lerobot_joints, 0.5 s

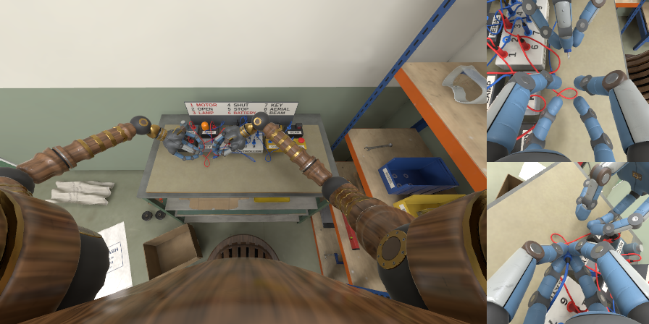R joints 33 35 -74 91 74 -70 38, 613 137 161, -10 75 -65, 100 7 -7, 9, tips 0 -14 180, 15 0 180, 0 15 180, -15 0 180. L joints 70 70 -112 95 114 -53 55, 610 241 152, 0 -71 -71, -71 -50 50, 34, tips 0 27 179, 27 0 179, 0 -26 179, -27 0 179. Torso joints 572. Base. Head 0 60. Camera 104 3 920, 50 0 -87, 0 -100 0
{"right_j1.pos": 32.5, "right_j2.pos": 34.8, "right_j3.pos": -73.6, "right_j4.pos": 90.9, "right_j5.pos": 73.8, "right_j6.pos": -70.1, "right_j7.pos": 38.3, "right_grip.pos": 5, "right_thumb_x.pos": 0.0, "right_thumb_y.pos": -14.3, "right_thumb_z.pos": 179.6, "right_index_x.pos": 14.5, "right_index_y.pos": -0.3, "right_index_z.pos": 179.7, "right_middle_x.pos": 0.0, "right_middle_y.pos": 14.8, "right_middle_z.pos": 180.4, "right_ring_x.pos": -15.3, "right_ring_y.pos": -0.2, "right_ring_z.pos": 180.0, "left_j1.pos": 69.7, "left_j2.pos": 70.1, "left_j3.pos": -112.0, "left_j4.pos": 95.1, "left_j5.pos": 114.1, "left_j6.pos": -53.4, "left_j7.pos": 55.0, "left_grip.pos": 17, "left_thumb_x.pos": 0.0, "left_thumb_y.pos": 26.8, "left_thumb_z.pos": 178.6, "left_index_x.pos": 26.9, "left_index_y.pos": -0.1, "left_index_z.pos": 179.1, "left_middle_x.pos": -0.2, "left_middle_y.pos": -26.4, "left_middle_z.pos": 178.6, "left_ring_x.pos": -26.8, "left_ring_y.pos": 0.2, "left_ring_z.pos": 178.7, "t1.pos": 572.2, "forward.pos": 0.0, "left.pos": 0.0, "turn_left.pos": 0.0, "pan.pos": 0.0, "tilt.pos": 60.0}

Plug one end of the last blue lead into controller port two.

{"right_j1.pos": 32.5, "right_j2.pos": 34.8, "right_j3.pos": -73.6, "right_j4.pos": 91.0, "right_j5.pos": 73.7, "right_j6.pos": -70.1, "right_j7.pos": 38.4, "right_grip.pos": 0, "right_thumb_x.pos": 0.0, "right_thumb_y.pos": -0.8, "right_thumb_z.pos": 171.9, "right_index_x.pos": -6.1, "right_index_y.pos": -0.4, "right_index_z.pos": 168.4, "right_middle_x.pos": 0.0, "right_middle_y.pos": -7.8, "right_middle_z.pos": 167.9, "right_ring_x.pos": 4.2, "right_ring_y.pos": -0.3, "right_ring_z.pos": 168.6, "left_j1.pos": 69.7, "left_j2.pos": 70.1, "left_j3.pos": -112.0, "left_j4.pos": 95.1, "left_j5.pos": 114.1, "left_j6.pos": -53.4, "left_j7.pos": 55.0, "left_grip.pos": 17, "left_thumb_x.pos": 0.0, "left_thumb_y.pos": 26.9, "left_thumb_z.pos": 178.6, "left_index_x.pos": 27.4, "left_index_y.pos": -0.1, "left_index_z.pos": 178.7, "left_middle_x.pos": -0.2, "left_middle_y.pos": -25.8, "left_middle_z.pos": 178.7, "left_ring_x.pos": -26.9, "left_ring_y.pos": 0.2, "left_ring_z.pos": 178.7, "t1.pos": 572.2, "forward.pos": 0.0, "left.pos": -0.1, "turn_left.pos": 0.0, "pan.pos": 0.1, "tilt.pos": 60.0}
